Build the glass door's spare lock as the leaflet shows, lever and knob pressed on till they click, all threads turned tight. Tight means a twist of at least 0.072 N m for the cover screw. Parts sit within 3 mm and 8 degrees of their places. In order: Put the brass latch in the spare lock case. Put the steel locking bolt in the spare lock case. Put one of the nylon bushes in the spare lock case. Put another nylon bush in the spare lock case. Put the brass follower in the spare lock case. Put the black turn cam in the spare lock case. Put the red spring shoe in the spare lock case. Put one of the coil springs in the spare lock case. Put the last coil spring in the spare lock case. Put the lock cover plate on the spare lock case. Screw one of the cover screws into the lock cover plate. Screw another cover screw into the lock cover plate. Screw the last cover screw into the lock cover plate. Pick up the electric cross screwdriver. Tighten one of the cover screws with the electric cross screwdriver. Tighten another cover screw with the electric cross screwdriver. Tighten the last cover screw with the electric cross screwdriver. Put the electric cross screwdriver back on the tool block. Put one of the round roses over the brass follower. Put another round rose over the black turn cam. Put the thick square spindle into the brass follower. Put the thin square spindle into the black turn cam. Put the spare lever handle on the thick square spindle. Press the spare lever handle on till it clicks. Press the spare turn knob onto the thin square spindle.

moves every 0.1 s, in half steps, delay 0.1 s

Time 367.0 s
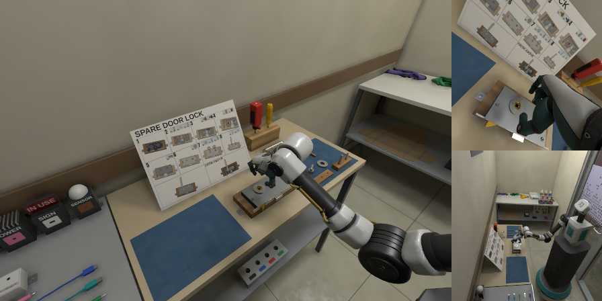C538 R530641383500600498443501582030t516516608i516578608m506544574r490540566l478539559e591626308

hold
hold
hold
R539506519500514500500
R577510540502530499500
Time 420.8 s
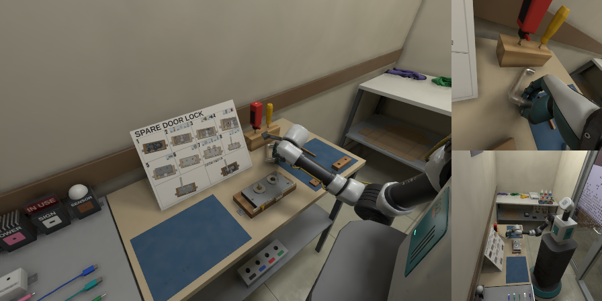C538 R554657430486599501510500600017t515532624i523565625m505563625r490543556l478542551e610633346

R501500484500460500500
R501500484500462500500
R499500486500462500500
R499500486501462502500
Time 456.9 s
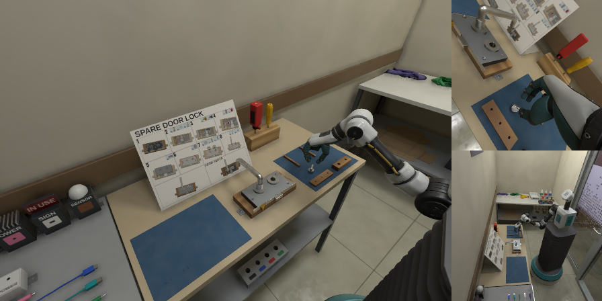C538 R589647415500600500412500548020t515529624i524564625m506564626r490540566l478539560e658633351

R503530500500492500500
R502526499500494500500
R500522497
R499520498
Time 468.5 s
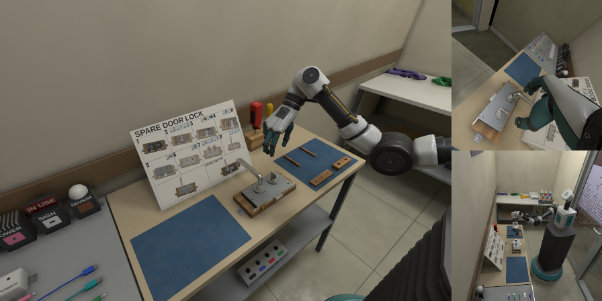C538 R544613393496600498424496435060t515509624i524584625m507585625r490540566l478539559e613597362

hold
hold
hold
hold
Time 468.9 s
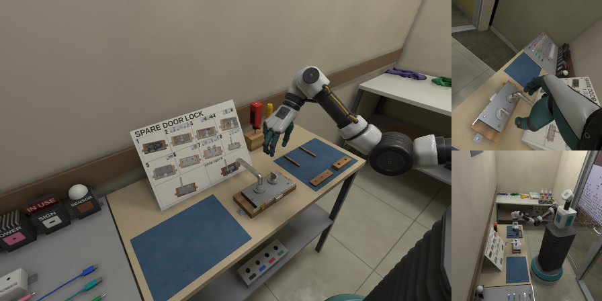C538 R544614393496600498424496435060t515509624i524584625m507585625r490540566l478539559e613597362

hold
hold
hold
hold
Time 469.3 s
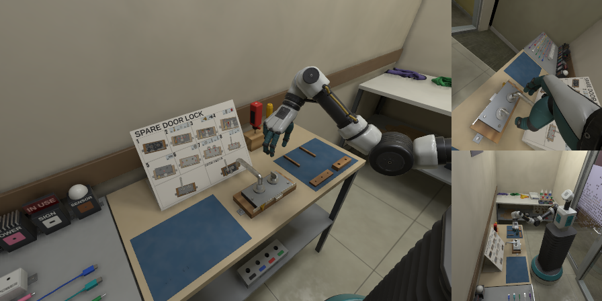C538 R544614393496600498424496435060t515509624i524584625m507585625r490540566l478539559e613597362

done
